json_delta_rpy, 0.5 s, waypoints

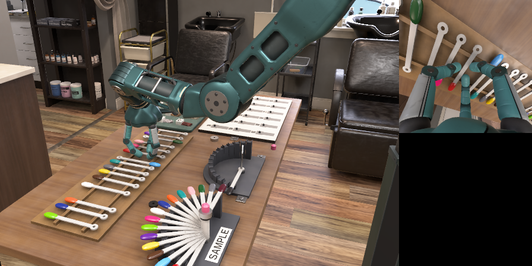R 518 -227 926, 0 0 -100, 17 99 0, 20, tips 0 -19 151, 16 9 151, -16 9 151. Base. Camera 208 641 1401, 16 -90 -42, -98 -18 0

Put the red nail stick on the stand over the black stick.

{"arm": {"position": {"x": 0.3, "y": -0.2, "z": -5.3}, "rotation": {"roll": 0.0, "pitch": -0.1, "yaw": 0.0}, "grip": 0.04, "thumb": {"thumb_x": 0.0, "thumb_y": 5.9, "thumb_z": -2.3}, "index": {"index_x": -7.4, "index_y": -4.7, "index_z": -3.3}, "middle": {"middle_x": 7.4, "middle_y": -4.2, "middle_z": -3.2}}, "base": {"forward": -0.2, "left": 0.0, "turn_left": 0.0}}
